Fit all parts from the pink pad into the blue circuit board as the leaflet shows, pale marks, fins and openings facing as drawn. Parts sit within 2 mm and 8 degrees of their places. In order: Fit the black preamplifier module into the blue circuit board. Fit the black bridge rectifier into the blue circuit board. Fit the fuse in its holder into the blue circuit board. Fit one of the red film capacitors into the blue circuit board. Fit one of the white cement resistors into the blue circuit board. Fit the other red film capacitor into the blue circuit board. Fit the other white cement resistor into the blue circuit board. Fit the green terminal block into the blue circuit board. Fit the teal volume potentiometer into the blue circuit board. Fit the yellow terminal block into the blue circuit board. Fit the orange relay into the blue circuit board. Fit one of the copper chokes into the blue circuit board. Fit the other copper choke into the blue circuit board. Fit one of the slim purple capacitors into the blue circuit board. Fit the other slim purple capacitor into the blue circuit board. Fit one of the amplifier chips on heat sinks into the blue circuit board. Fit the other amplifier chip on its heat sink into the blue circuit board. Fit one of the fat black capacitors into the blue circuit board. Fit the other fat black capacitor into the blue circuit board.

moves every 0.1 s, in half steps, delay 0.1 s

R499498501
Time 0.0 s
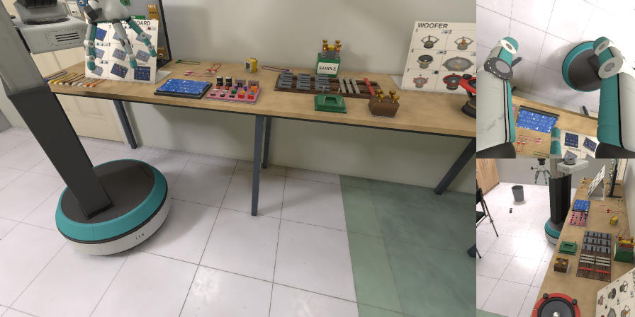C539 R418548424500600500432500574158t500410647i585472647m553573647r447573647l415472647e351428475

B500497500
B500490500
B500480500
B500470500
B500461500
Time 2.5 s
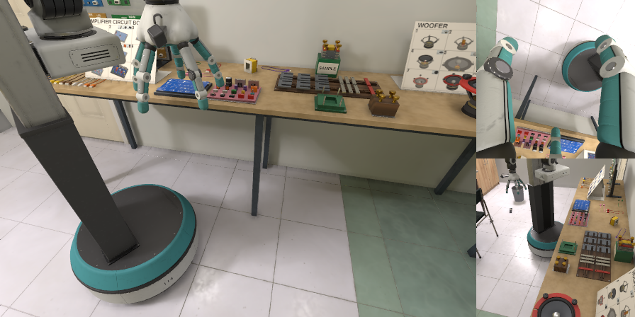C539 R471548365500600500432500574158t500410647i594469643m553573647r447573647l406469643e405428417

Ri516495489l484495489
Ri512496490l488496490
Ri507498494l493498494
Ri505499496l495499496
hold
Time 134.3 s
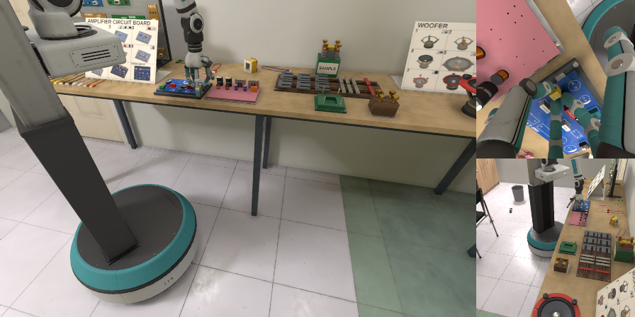C539 R456604510500600500403500523018t500483647i597469641m510514647r490514647l402468641e426449481

R500492497t500501499i512496491m500500499l488496491
R500486497i509497493l491497492
R500480497i505498495l494498495
R506476497i504498496l496499496
R524470498
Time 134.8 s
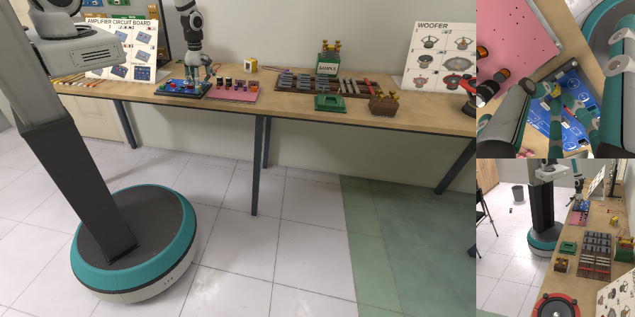C539 R456601510500600500403500523018t500484646i608465634m510514646r490514647l389464631e424446479

R545470499t500498500m501501500r499501499
R574480498t500494500m503504500r497504499l498499498
R596492497t500493500i504499496m504506500r496506500l498499498
R613498497
R622498497l496499496
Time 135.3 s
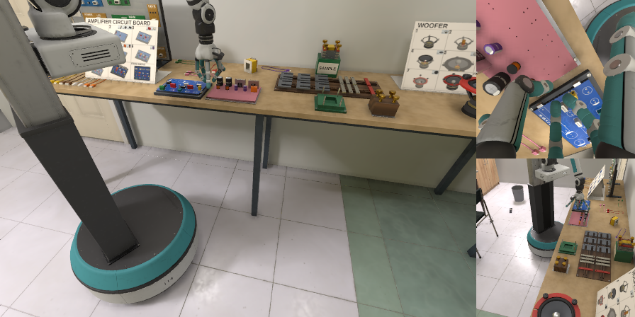C539 R478596510499600500403499523029t500477646i609464633m513518646r487518646l391464632e432450475

R624498496r499501500l496499496
R623498498501500499500
R617500498
R610500497l498499497
R588506498
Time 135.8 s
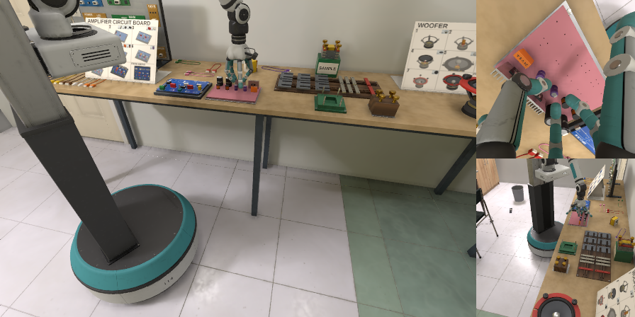C539 R507597510499600500403499523032t500476646i609464633m514520646r486519646l390464632e446464473

R561510497
R532514498l498499498
R511514500
R501510499l498499498
R500504500
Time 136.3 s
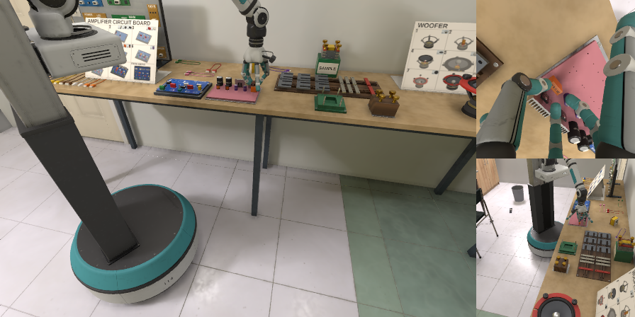C539 R519600510500600500403500523032t500476646i609464633m514520646r486519646l392465633e450472473

Rl496499496
Rl496499496
Rl494498494
Rl494498494
hold
R499508499l496499496
R497516497
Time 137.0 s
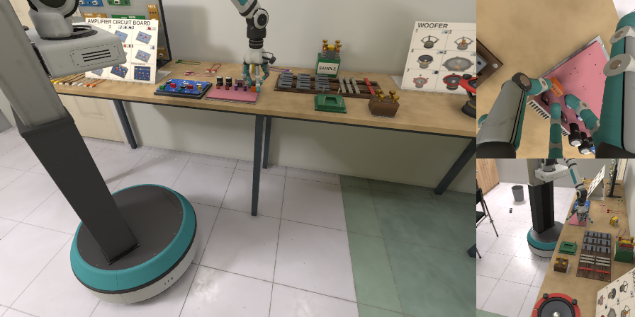C539 R519601510500600500403500523032t500476646i609464633m514520646r486519646l390464632e450472474

R497518497l496499496
R499514499t500501500m499499500r501499500l497499497
R500508500t500504500m498496500r503496500
R500504500
R499500499t500504500m497496500r503496500
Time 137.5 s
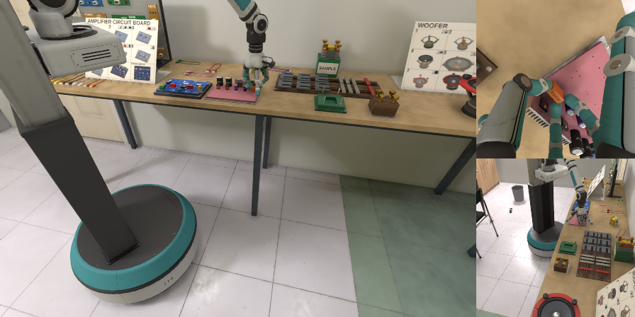C539 R519605510500600500403500523027t500479647i609464633m513518647r488517647l390464632e451475474

Rt500501499m499499499r501499499
Rt500504498i501500499m497497498r502497498l499500499
Ri499500501l502501502
R499498499t500505498i498501502r503496498l503501503
R499492499i498501502r503497498l503501503
R499484499i498501502l503501502
R499476499
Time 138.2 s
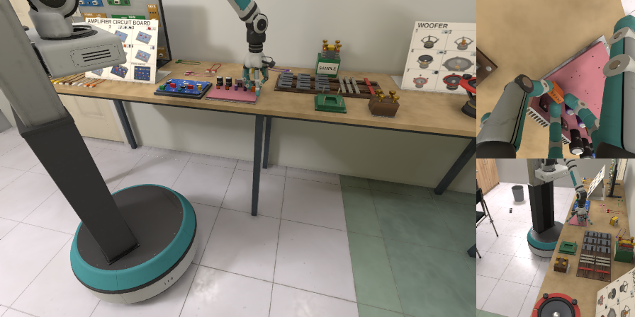C539 R519603510500600500403500523026t500480646i606466635m513517647r488517646l396466637e451474474

R499468499
R493454499
R482442502
R456450508
R428468512
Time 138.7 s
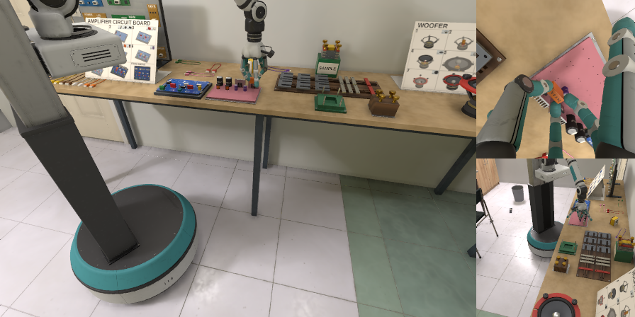C539 R513592511500600500403500523026t500480646i605466636m513517647r488517646l400468640e446464473

R400484516
R380494519
R368498521
R368498521
R368498521
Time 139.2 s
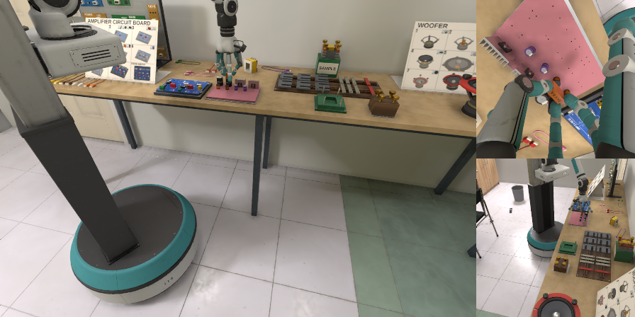C539 R480590516501600500403501523026t500480646i605466636m513517647r488517646l400468640e431450476

R368498521
R368498521
R370498521
R370498521
R373500521
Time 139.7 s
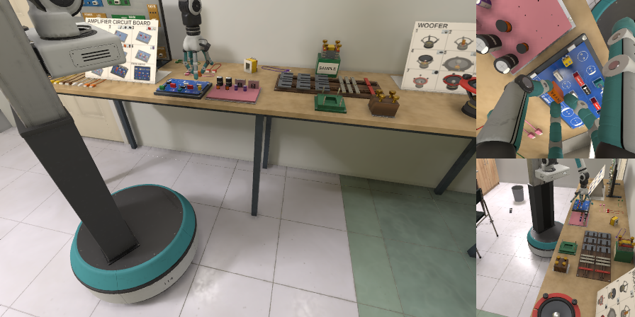C539 R444590523501600500403501523026t500480646i605466636m513517647r488517646l400468640e414441480

R389504516
R411510512
R444526507i499500501m496497498r504498498l496499497
R469540504
R489538500
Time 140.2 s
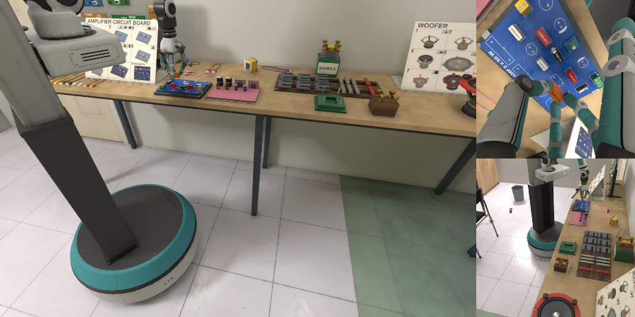C539 R427596525500600500403500523025t500481646i605466636m513517647r488516646l399468640e406442486

R497526500m495497498
R500512497
hold
Rr505498499
Rm494498498
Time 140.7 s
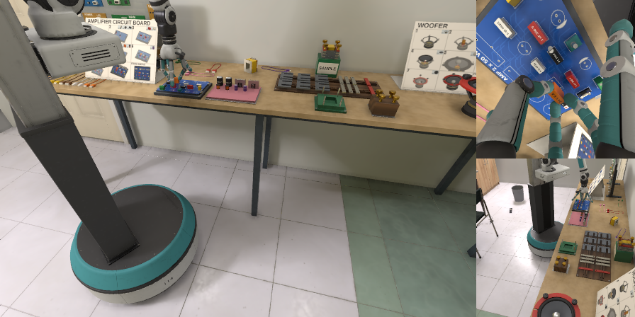C539 R427600526500600500403500523024t500481646i604466637m513517647r488516646l399468639e407444489

Rt500502499r505498498
hold
hold
R500500497r506498498
Rt500501499
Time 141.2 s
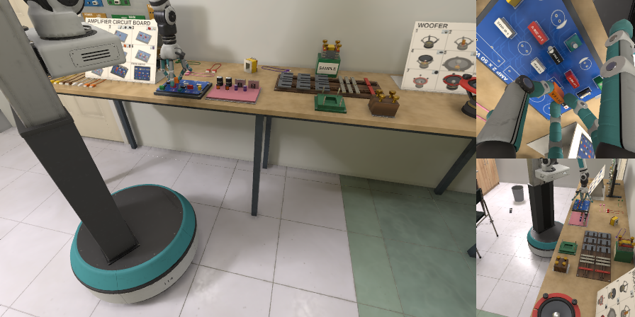C539 R427600526500600500403500523024t500481646i604466637m513517647r488516646l399468639e407444489

R503502497
R503504497t500501500
R503506497
R501504499
R500504497
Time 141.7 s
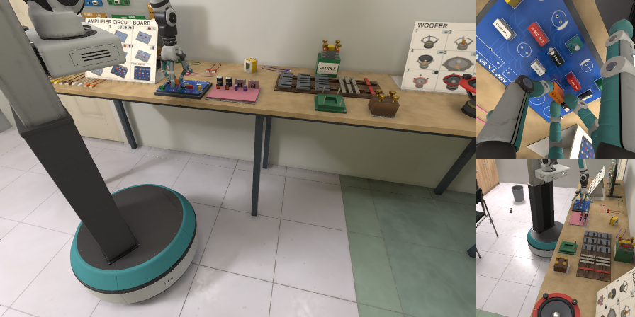C539 R427601526500600500403500523024t500481646i604466637m513517647r488516647l399467639e408445490

hold
hold
hold
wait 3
R501498496
hold
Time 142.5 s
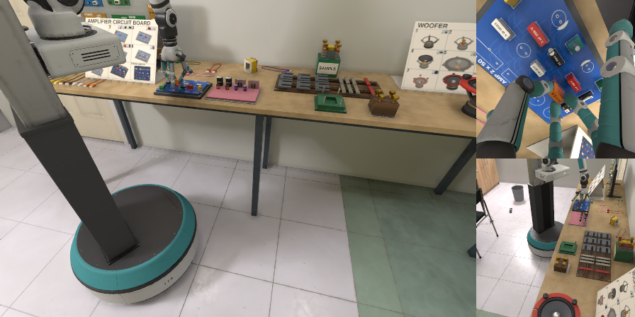C539 R427602525500600500403500523024t500481646i604466637m513517647r488516647l399467639e408445490

hold
hold
R500500497m493497497r506499498
R500502497m495498498r504499499l498499498
R500502497t500501500m498499500r501500500l499500499
Rt500499500m500501500r500501500l499500500
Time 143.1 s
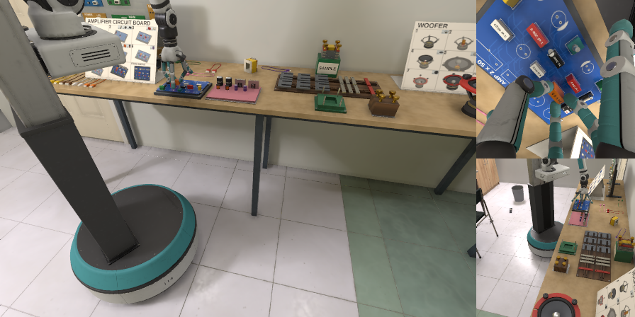C539 R427602525500600500403500523025t500481646i604466637m513517647r487516647l400468640e409446490

R500500497m501501500r500501500
Rt500498500r500501500
Rm501501500r500501500
Rt500497500m501503500r499503500
Rt500498500
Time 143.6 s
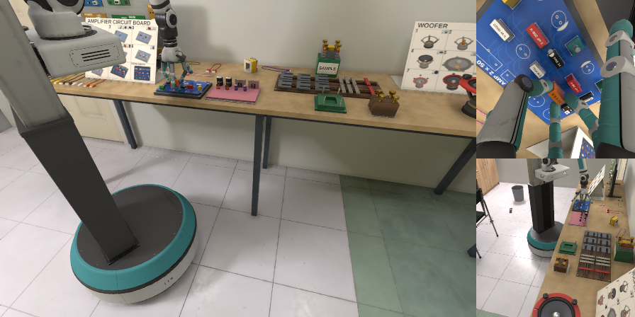C539 R427603525500600500403500523030t500478646i604466637m515519647r486518647l399468639e409446490

Rm501502500
hold
Rt500499500i505498496m500499500l494498495
R500492497m499499500l491497493
R500486497i507498493l491497492
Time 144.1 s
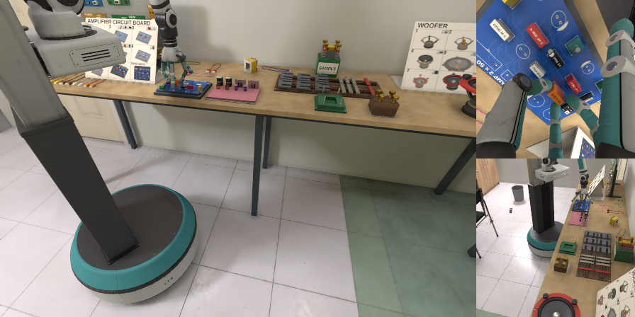C539 R427602525500600500403500523032t500477646i607465635m515519647r485520647l392466634e408446490

R501478499i504499496m499500500l494497494
R504472498i504499497l496498496
R521468495500496500500i502499498
R544470492500490500500t500501501i505498495m499498500r502498500
R577480488500484500500t500504501i504499496m497496500r504495500
